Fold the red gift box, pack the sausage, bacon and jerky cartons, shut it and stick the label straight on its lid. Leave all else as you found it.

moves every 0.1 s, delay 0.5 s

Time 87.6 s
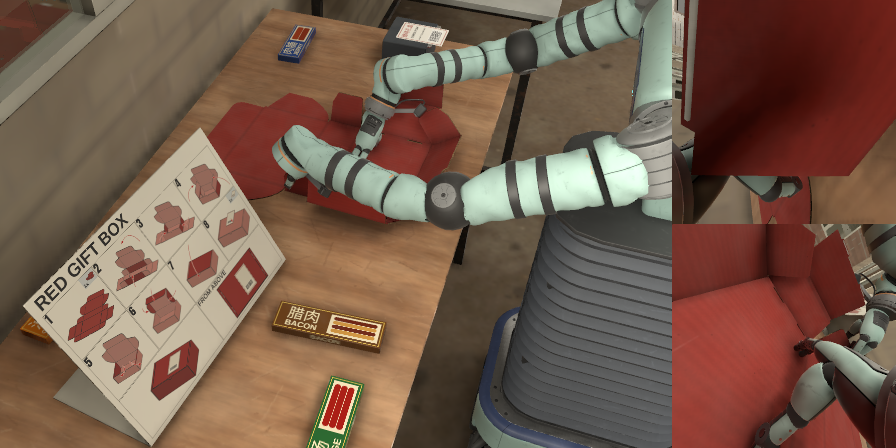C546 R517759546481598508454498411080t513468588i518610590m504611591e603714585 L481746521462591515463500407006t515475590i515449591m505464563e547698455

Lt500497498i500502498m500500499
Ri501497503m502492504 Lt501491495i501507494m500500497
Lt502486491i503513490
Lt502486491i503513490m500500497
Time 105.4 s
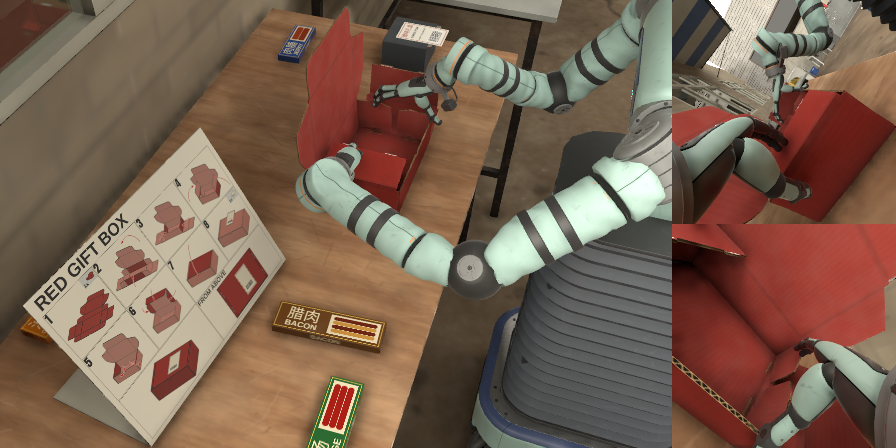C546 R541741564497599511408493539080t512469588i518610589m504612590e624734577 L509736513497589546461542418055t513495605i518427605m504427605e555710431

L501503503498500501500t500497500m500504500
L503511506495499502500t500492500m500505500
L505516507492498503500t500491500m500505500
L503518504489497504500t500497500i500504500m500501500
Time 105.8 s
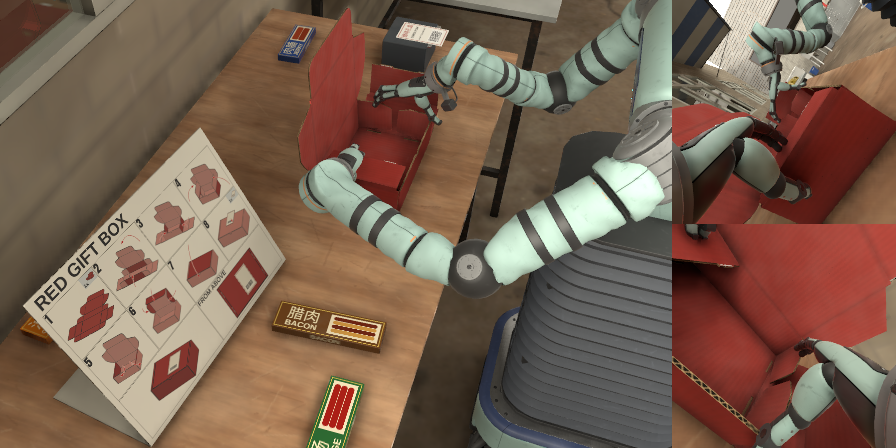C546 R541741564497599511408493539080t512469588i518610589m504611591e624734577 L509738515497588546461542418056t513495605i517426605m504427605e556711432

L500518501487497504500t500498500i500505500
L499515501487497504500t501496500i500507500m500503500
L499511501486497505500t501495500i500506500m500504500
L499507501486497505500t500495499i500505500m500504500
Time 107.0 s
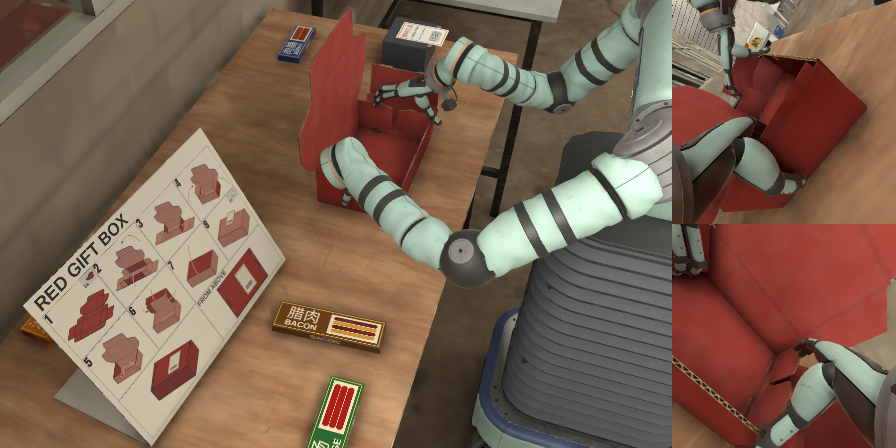C546 R541741564497599511408493539080t512469589i518610589m503610591e624734577 L510751515481598509466502406035t513483604i518435605m504436605e553708434

L500500500501500499500t501490498i500506499m500504499
L499500499502501499500t501484496i499510498m500506498
Rt505504502 L499499497504501499500t501483496i499512498m500507499
L499498496505501498500t501483496i499512498m500508499
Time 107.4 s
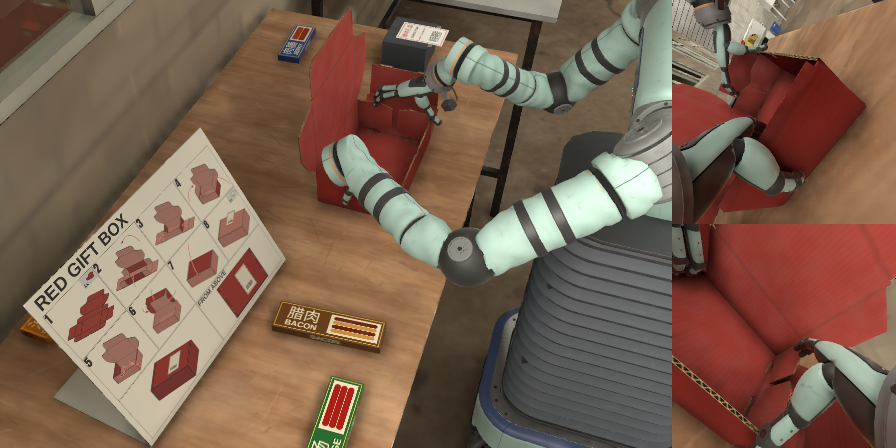C546 R541741564497599511408493539080t512469589i518610589m503610591e624734577 L510751515480598507466500406031t513482604i518437605m504438605e553707434

Rt505504503 L498498496506501498500t502483495i500513497m500508498
L498498496506501498500t502483495i500514496m500510497
L498498496506501498500t502483495i500515496m500510497
Rm501498501 L498498496507502498500t502483495i499516496m500511497
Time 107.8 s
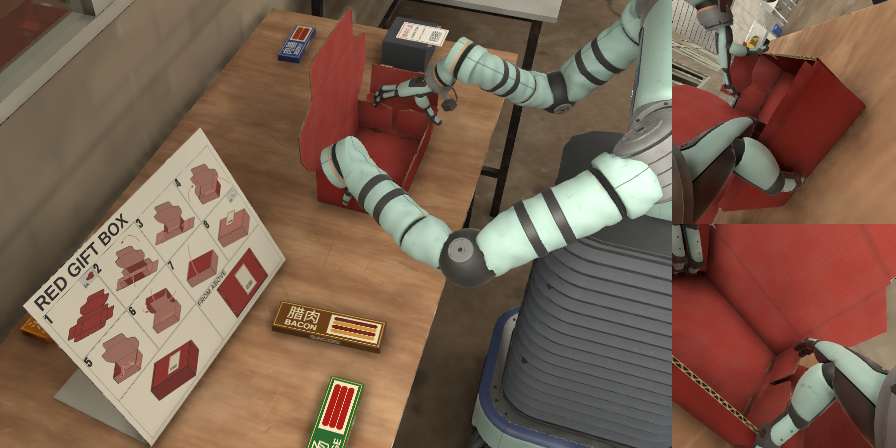C546 R541741565497599511408493539080t513469588i518610589m503610591e624734577 L510751515481598509465502406030t513481604i518438605m504439605e553708434

Rt505504503 L498499496506502498500t502483494i499516495m501511496
L498499496505501498500t501482494i499517495m501512496
L498498496504500498500t501482493i500518494m501512495
L498498497502500499500
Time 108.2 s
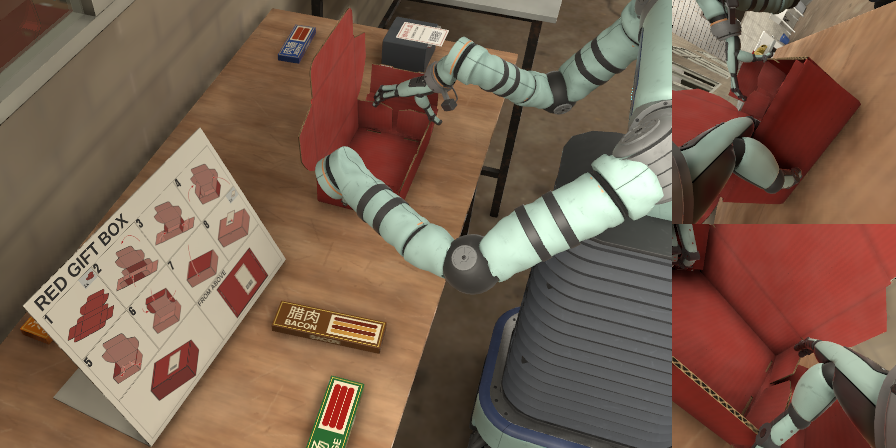C546 R541741565497599511408493539080t513469588i518610589m504610591e624734577 L509751514484597518464511407022t513475603i518441605m503441605e554709432

Rt504505504m499498502 Lt502481493i499518493m500513495
L499498499499500500500t502480492i499519492m500513494
L499499499498499501500
L499500500497499501500t502479491i499520492m500513494
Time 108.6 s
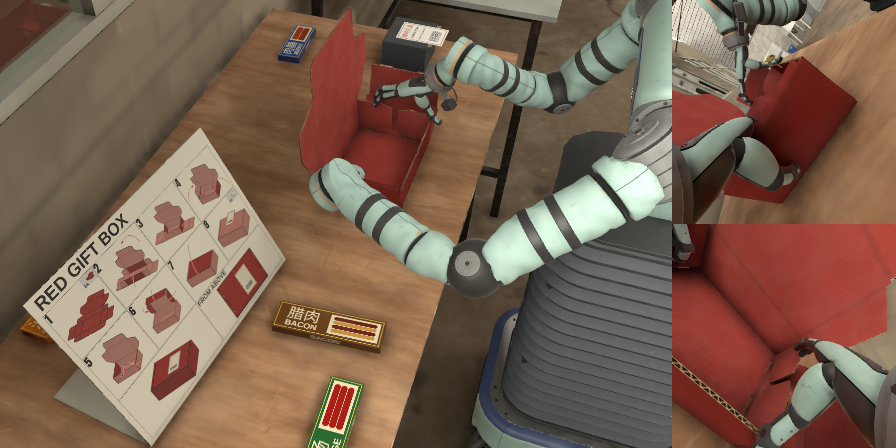C546 R541741565497599511408493539080t513468588i518610589m504610591e624734577 L509751513488596527462520410016t513472603i517443605m504444605e556711432

L499500501497499501500
Lt502479490i499519492m500513494
hold
hold
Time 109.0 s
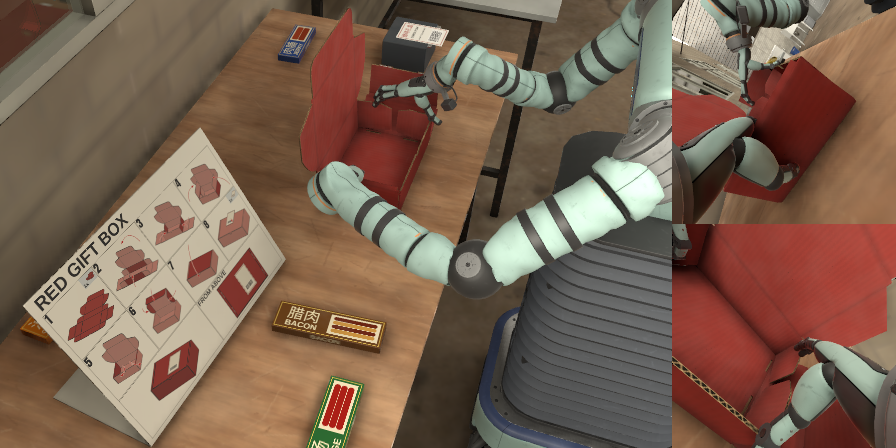C546 R541741565497599511408493539080t513469588i518610589m504611591e624734577 L509751512488596527462521410012t514470602i518446605m504446605e556711432

hold
hold
hold
hold
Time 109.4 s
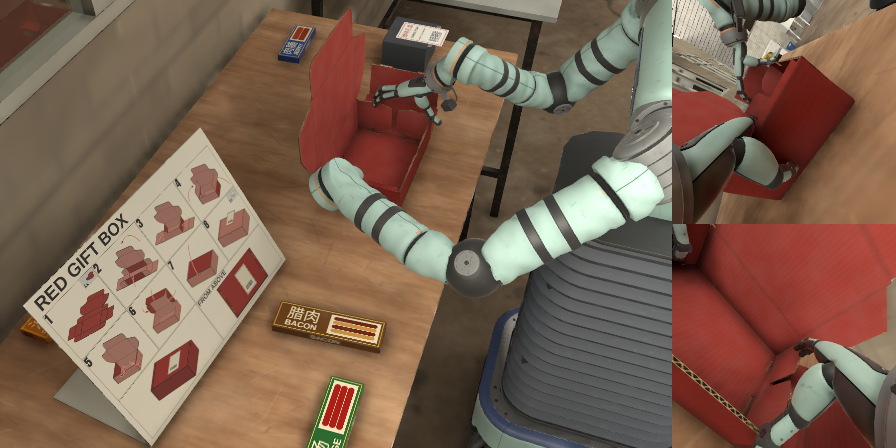C546 R541741564497599511408493539080t513469589i518610589m503611591e624734577 L508751512487596523463517409008t513468602i518448604m504448605e555710432

hold
hold
hold
hold
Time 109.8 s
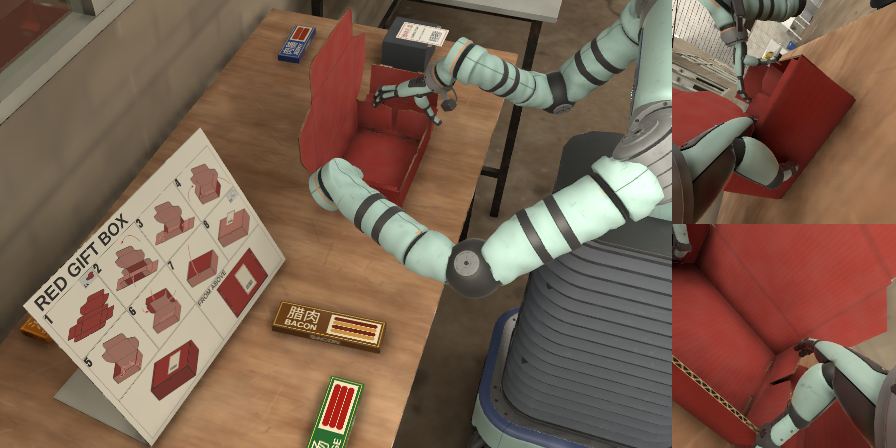C546 R541741564497599511408493539080t513469589i518610589m503610591e624734577 L508751512486596523464517408006t514468602i522450604m504449604e555711432

L501501501t502486495i495513495m500508496
Rm499499501 L501503501t501491497i495510496m500507497
L500506501t501494499i496508497m500505498
L500509501t501496499i499505498
L500511501t501497500i500504499m500504498
L500513501t500496499i500502500m499501500
Rm500498501 L500514501t500495499i500502500m499501500
L499515501t500496499i500501500
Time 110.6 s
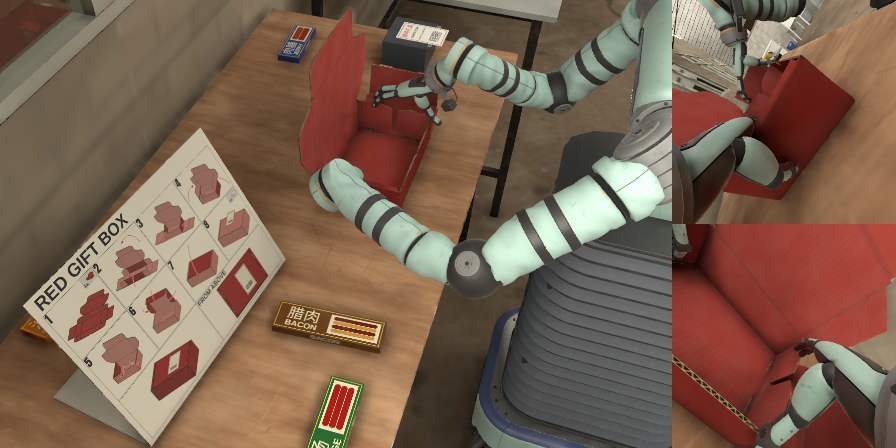C546 R541741564497599511408493539080t513469589i518610589m503611591e624734577 L508751512486596524463518409007t513469603i518450604m504450604e555711432

Rm500497502 L499515501
hold
Rm500496502 Lt501497499
hold
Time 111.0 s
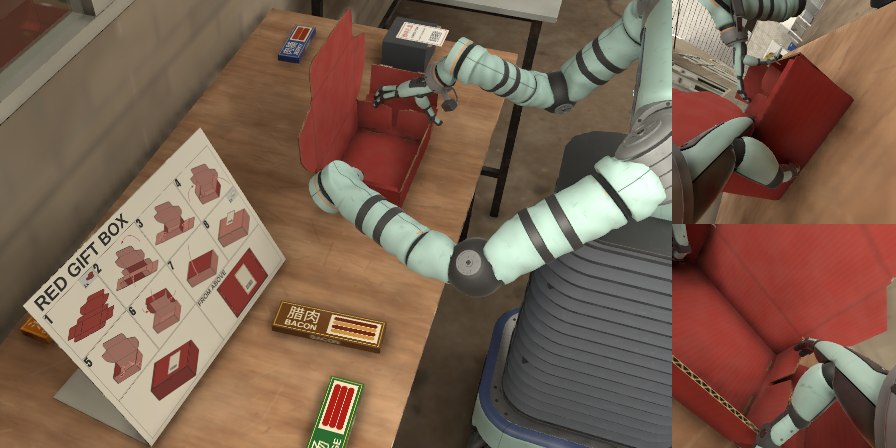C546 R541741564498599511408494539080t513469589i518610589m503612590e624734577 L509752512487596524464518409007t513470603i517451604m504451604e556711433

hold
L499516500
hold
R498493503m500496502e499498504 L499517500
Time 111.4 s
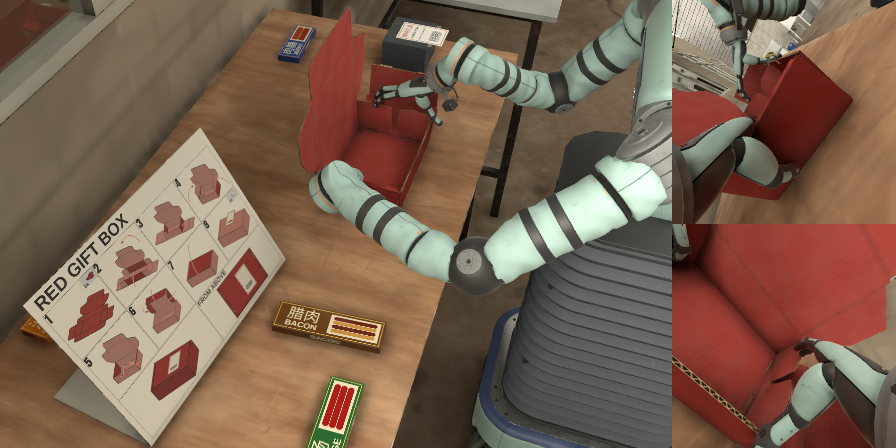C546 R542741564498599511408494539080t513469589i518610589m503612590e624734577 L509752512487596524464518409007t513470603i517451604m503451604e555711433

R498472505e488491508
R498458507501499502500m499500500e483486510 Li500500499
R499458508501496501500t498497499m500503499e483486509
R499466508501491501500t496496497e489488511
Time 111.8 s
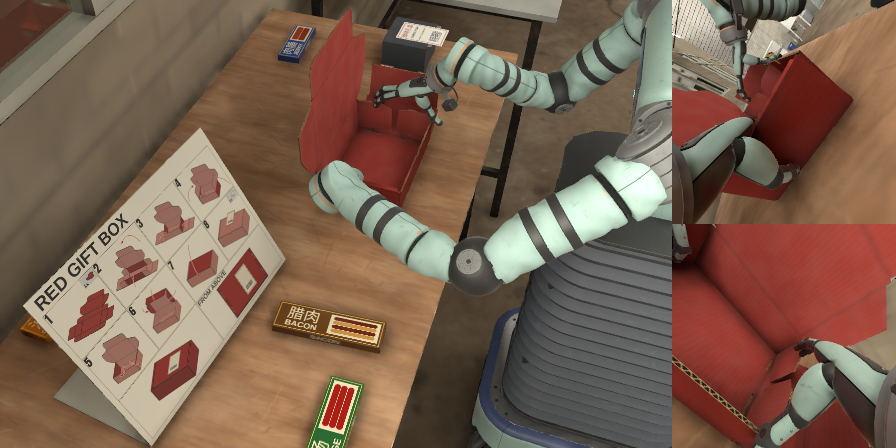C546 R542741564498599511408494539080t513469589i518610589m504611590e624734577 L509753512487596524464518409007t513471603i517452604m503451604e555711433

R499477506501486501500e496491515
R499483505501484501500
R499485505501483502500 L500517500
R499489508501482501500
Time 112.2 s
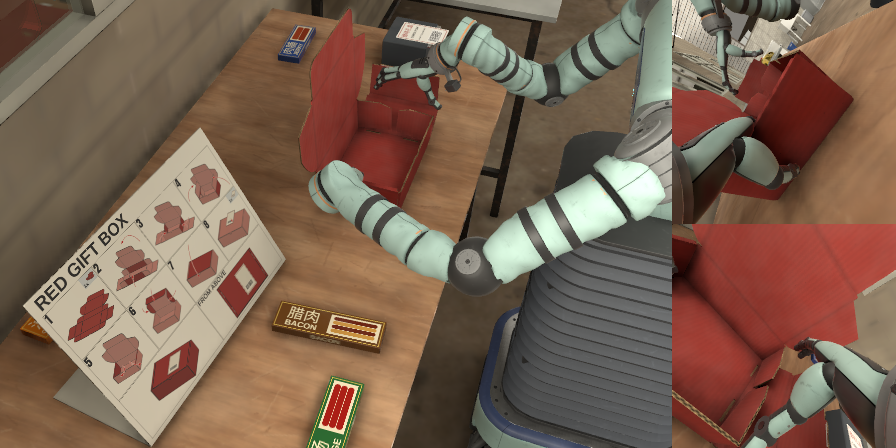C546 R542728567496599511408492538080t517473592i518610589m503608592e619731579 L509753512487596524464518409007t513471603i517452604m503451604e556711433

R499495513500483501500
R499500516500483501500
R499501517500483501500
R499500517500483501500
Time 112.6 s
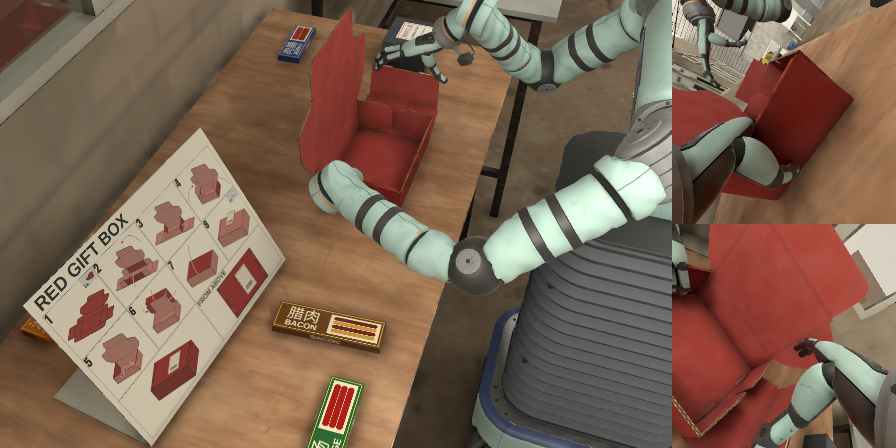C546 R542718569491599512402489517080t513469589i518610589m504611591e617726585 L509753512487596524464518409007t513471603i517451603m503451604e556711433

R499500517501483501500
R499500517501483501500
R499500517501482501500 L499517500
R499501517500482501500
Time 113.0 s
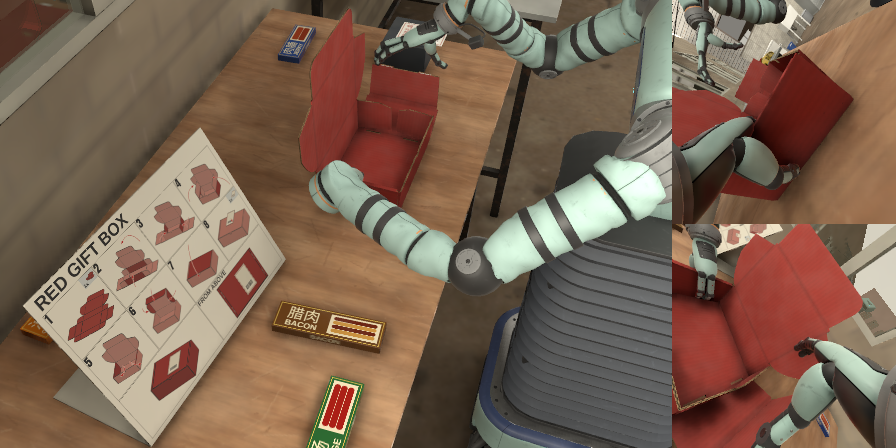C546 R542716575486599510401487491080t513469589i518610589m504611591e620723595 L509753512487596524464518408007t513471603i517451603m503452604e556711433

R499501517500483501500
R499500517501483501500
R499500517501483501500e500495506
R499500516501483501500
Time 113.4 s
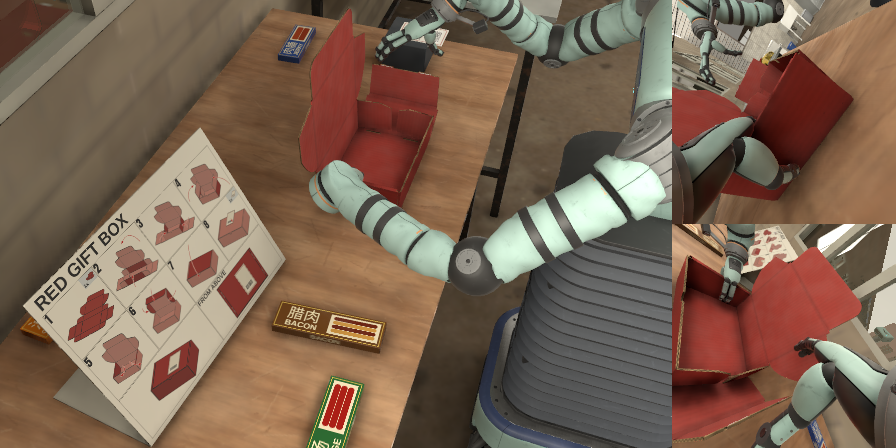C546 R542716582482598507408486465080t513469589i518610589m504611591e625721602 L509753512487596524464518408007t513471603i517451603m503452604e556711433

R499500516501483501500
R499500517501483501500
R499500517501483501500
R498500516501483501500
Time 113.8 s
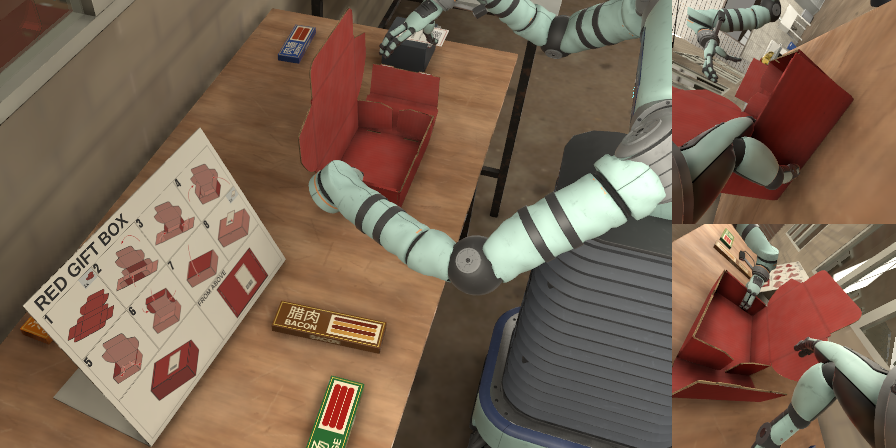C546 R543716589479598502421484441080t513469589i518610589m504611591e627718607 L509753513487596524464518409007t513471603i517451603m503452604e556711433

R498500516501483502500
R499499516501483502500
R499500516501484501500
R499500511501489500500
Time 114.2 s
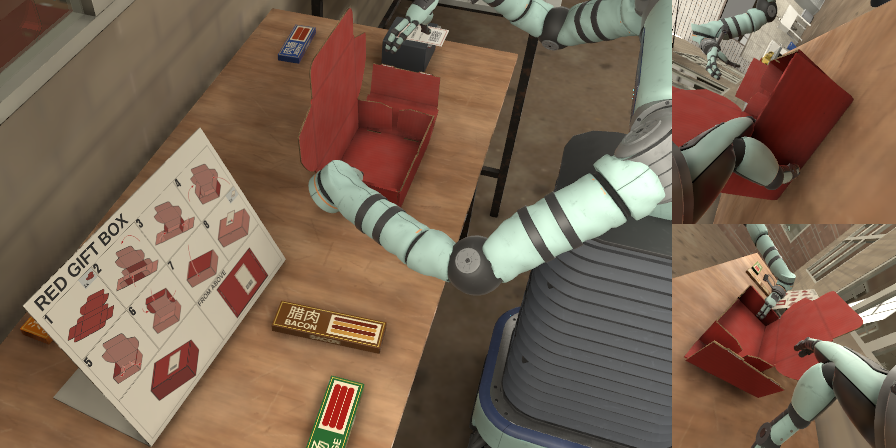C546 R543716597477597497440484422080t513469589i518610589m504611591e626715609 L508753513487596524464518409007t513471603i517451603m503452604e555711433

R498499505500495500500
L500517498
hold
hold
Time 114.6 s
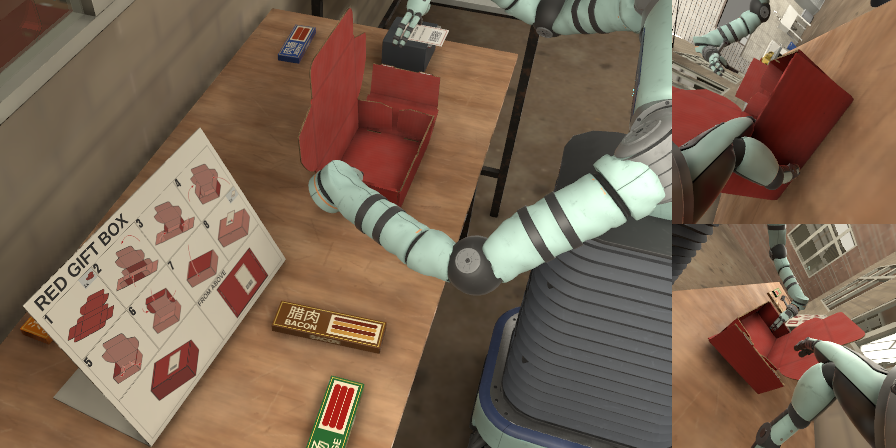C546 R543716604475597492463483409080t513469589i518610589m504611591e623708612 L508753513487596524464518409007t513471603i517451603m503452604e555711433

R499500499
Ri500500501
Rt500502503i500496504m500498501
Rt501508508i500491509m500493506
Rt501515512i500485512m500489509
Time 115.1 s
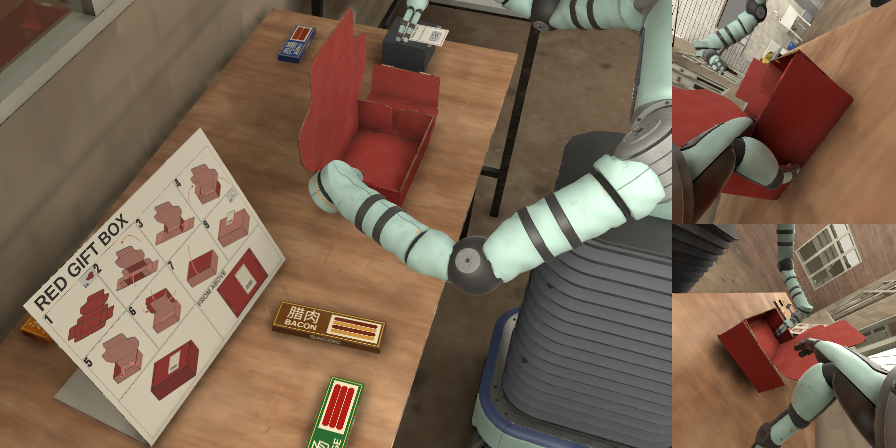C546 R543716606475596490470483406080t513469589i518610589m504611591e621705613 L509753513487596524464518409007t513471603i517451603m503452604e555711433

Rt501517511i500484510m500482512
Rt501513507i500487507
Rt499508503m500490505
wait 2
R499523498501501499500t500508501i500496501m500496500e502515491
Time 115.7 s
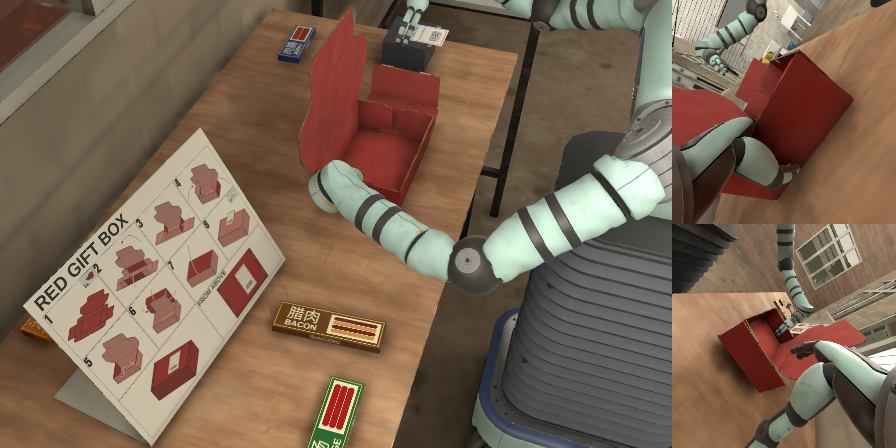C546 R543716606475596490470483406080t513476596i518603597m504605596e621705613 L509753513487596524464518409007t513471603i517451603m503452604e555711433

R499545496t500513501i500491501m500490500e505526483
R498550496500501500500t500514501i500488501m500488500
R498549497t500506500m500488500
R498548497t500504500i500498499m500495500
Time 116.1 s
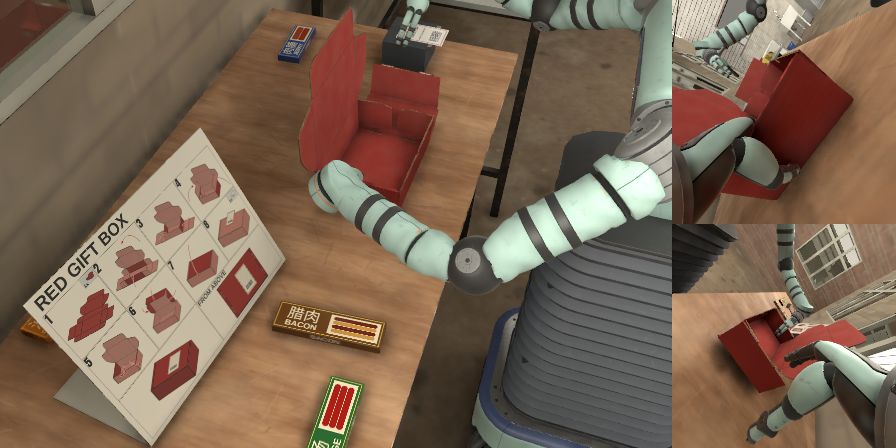C546 R543716606475596490470483406080t513489603i518589604m504590605e621705613 L509753513487596524464518408007t513471603i517451603m503452604e555711433

R498545496i500498499m500495500
R497533493500500500500t500503500i500500499m500499500
R496518491499500501500t500512500i500494501m500496500
R495508491499500501500t500501500i500498500m500499500
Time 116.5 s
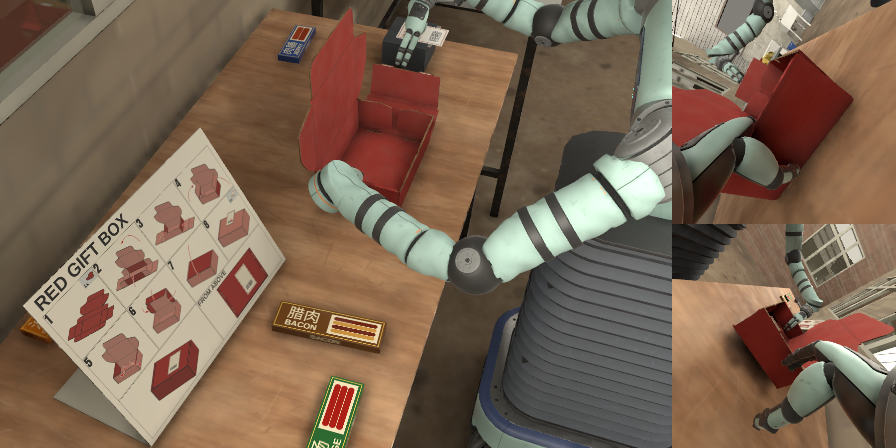C546 R543732605476597491469483406066t513501604i518579606m504581605e622713608 L508753513487596524464518408007t513471603i517451603m503452604e556711433

R495501490499499500500t500498500
R495494487498499500500
R494489485497500501500
R493486483497500501500
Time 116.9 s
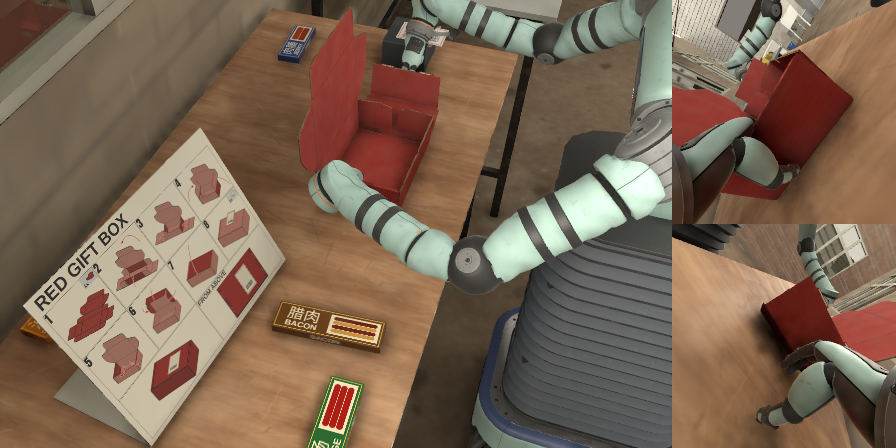C546 R543750603475596490469483407057t513505604i518575605m504574605e623720602 L509753513488596524464518408007t513471603i517451603m503452604e556711433

R492485481497499501500
R491486480497499501500e493502492
R491489479496499501500
R490492478496499501500
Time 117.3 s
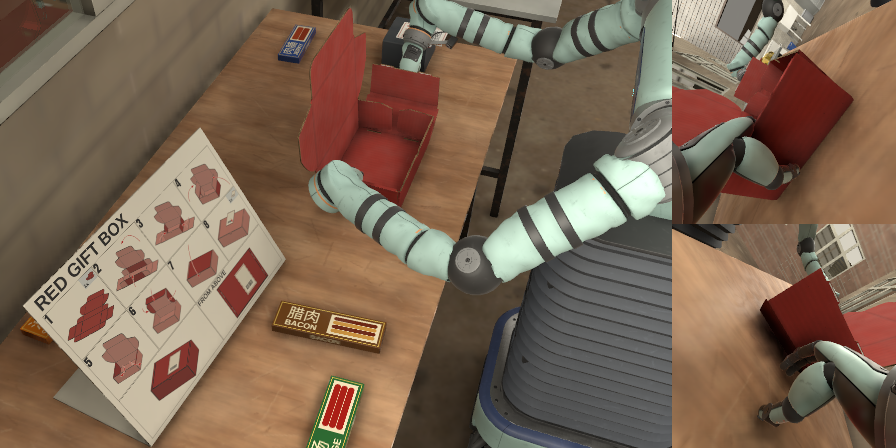C546 R541751599474596488470480407053t513507605i518573605m504573605e622721600 L509753513488596524464518408007t513471603i517451603m503452604e556711433

R491493478497499501500
R494488484496499501500m499501500
R496482491496499501500m499502500
R495479490496499502500 L500517499
